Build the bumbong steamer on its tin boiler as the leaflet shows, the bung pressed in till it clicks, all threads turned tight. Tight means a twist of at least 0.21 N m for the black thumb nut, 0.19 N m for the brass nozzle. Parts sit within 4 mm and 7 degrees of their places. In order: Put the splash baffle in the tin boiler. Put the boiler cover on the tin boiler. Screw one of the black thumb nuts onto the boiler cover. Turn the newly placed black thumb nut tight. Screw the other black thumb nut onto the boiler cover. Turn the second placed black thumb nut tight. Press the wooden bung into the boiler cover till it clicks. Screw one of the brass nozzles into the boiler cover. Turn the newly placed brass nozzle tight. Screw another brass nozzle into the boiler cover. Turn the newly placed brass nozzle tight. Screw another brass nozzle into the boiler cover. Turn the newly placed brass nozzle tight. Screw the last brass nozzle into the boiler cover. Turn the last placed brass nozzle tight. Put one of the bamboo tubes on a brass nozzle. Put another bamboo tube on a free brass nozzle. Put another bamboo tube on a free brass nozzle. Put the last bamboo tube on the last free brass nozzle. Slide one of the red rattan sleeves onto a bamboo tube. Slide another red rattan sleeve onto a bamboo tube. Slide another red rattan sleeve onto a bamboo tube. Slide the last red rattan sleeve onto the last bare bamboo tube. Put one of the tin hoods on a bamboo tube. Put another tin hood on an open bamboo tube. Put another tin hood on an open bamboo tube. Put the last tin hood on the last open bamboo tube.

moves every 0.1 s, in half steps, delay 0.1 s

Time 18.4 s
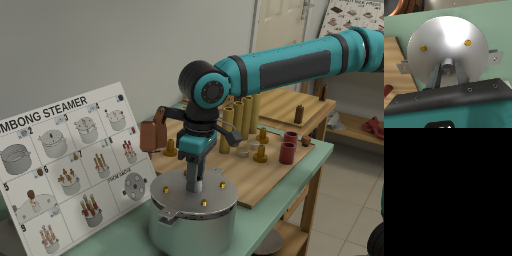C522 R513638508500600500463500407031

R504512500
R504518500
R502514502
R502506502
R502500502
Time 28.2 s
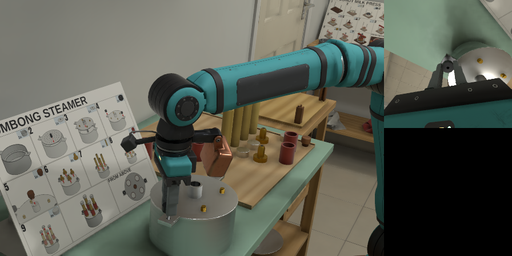C522 R500639483500600500472500596025

R502512502
R502508500500508500500
R504502500500546500500
R502500500500588500500
R502500500500618500500
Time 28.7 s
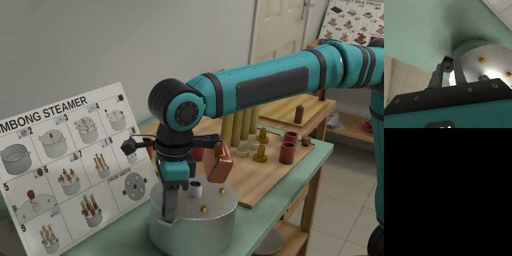C522 R500641483500600500495500600025

R502500500500628500500
R502500500500632500500
R502500500500632500500
R502500500500632500500
R502500500500632500500
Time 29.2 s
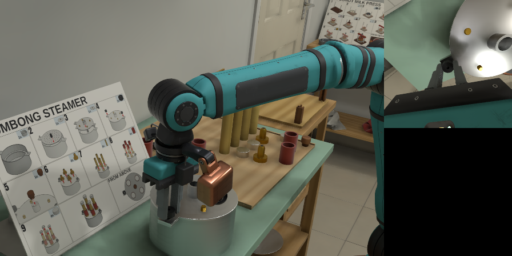C522 R500641483500600500581500559025

R502500500500632500500
R502500500500632500500
R502500500500630500500
R502500500500630500500
R502500500500630500500
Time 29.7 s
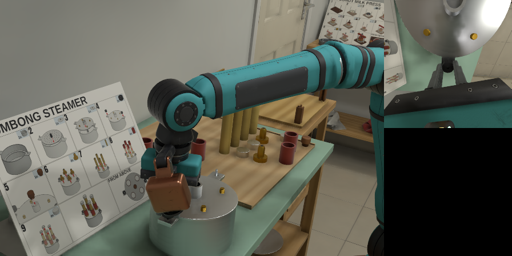C522 R500641483500600500593500463025

R502500500500632500500
R502500500500632502500
R502500500500632502500
R502500500500632502500
R502500502500632500500
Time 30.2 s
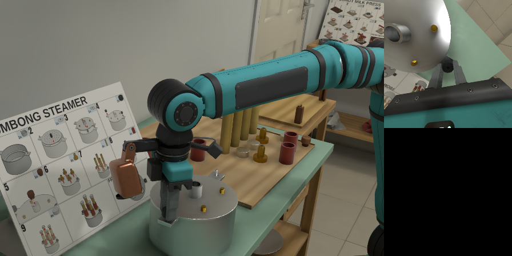C522 R500641483500600500518500402025

R502500502500632500500
R502500502500630500500
R502500500500630500500
R502500500500632500500
R502500500502632500500
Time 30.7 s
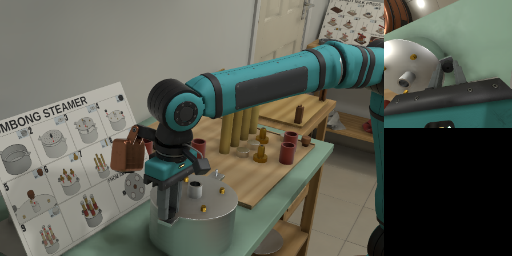C522 R500641483500600500427500432025

R502500500502632500500
R504500500500630500500
R504500500500632500500
R504500500500632500500
R504500500500632500500
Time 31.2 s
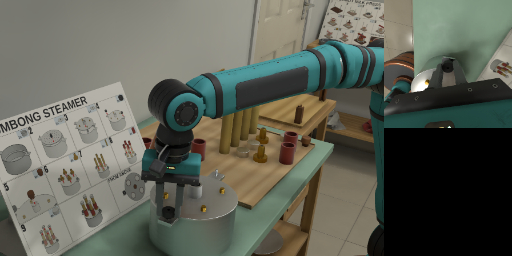C522 R500641483500600500403500526025

R504500500500616500500
R502500500500584500500
R502500500500550500500
hold
R502500500500508500500
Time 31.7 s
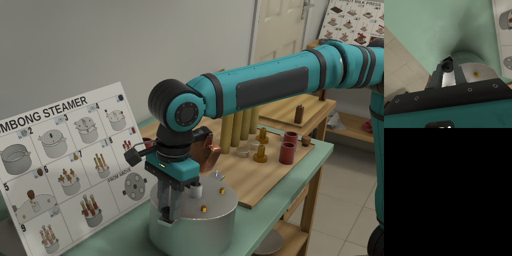C522 R500641483500600500435500576025

hold
hold
R502500500500456500515
R502500500500410500500
R502498502500376500500
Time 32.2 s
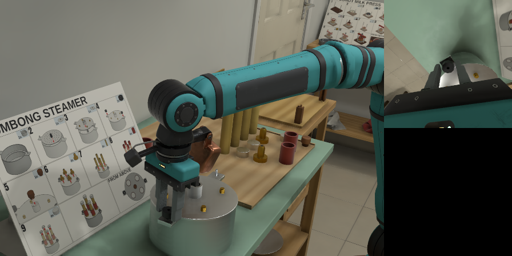C522 R500642483500600500420500560040

R504494501500370500500
R504494501500370500500
R504496500500370500500
R502496500500370500500
R502496500500370502500
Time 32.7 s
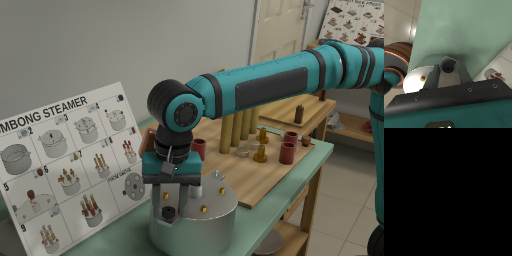C522 R500641483501600500406501465040

R502496502500370502500
R504496501500370500500
R502496502500370500500
R502496500498370500500
R502496500498370500500
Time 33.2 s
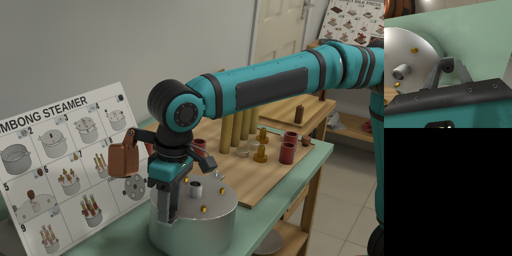C522 R500641483500600501480501402040

R504496501498370500500
R502496502500370500500
R502498502500370500500
R502496500500370500500
R502498500498370500500
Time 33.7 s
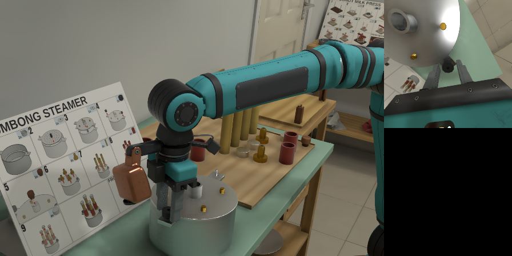C522 R500641483500600500572500430040

R502496500498370500500
R502496502500370500500
R502496502500370500500
R504498501500374500500
R502498500500402500500
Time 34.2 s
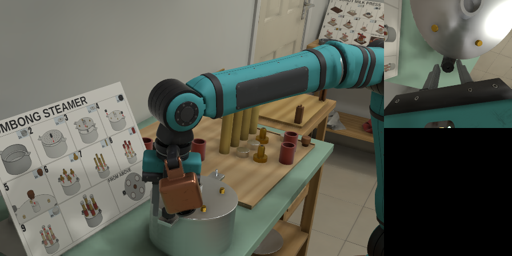C522 R500641483500600500597500523040

R502498500500444500460
R502496500500516500500
R502496502500576500500
R502496502500616500500
R502496502500630500500
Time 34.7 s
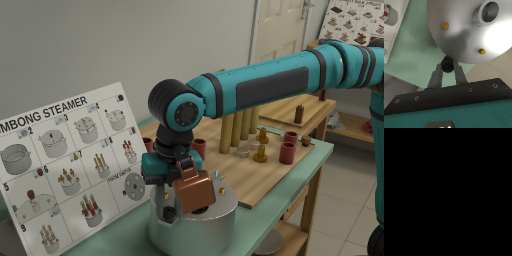C522 R500641483500600500599500510026

R502496502500632500500
R504496501500632500500
R504496501500630500500
R504496501500630500500
R504496501500630500500
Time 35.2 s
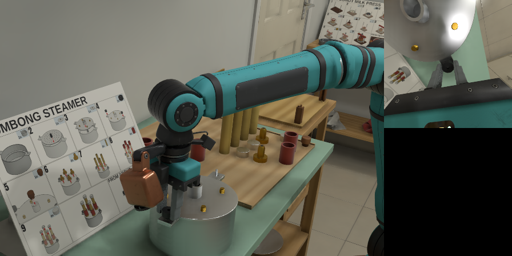C522 R500641483500600500561500421026

R504496501500630500500
R504498501500630500500
R504496500500630500500
R504496500500630500500
R504496500500630500500
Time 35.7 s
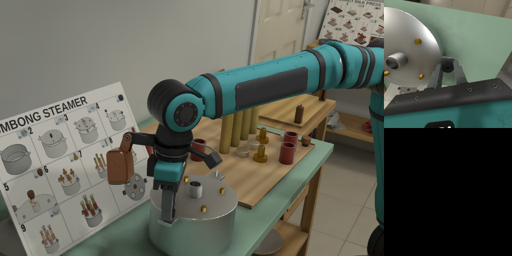C522 R500641483500600500466500406026

R504496500500630500500
R504496500500630500500
R504496500500630500500
R504496500500630500500
R504496500500630500500
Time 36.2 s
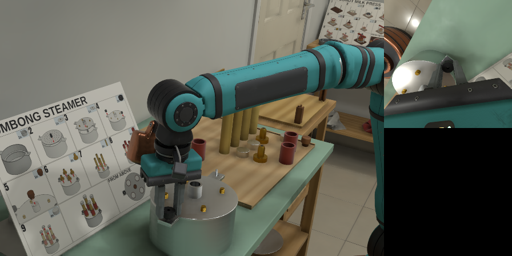C522 R500641483500600500402500478026

R504496500500630500500
R502496500500630500500
R502496500500626500500
R502496500500598500500
R502496500500564500500
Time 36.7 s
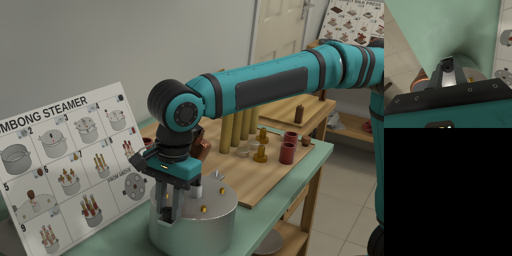C522 R500641483500600500426500567026

R502496500500530500500
hold
hold
hold
R502496500500454500514
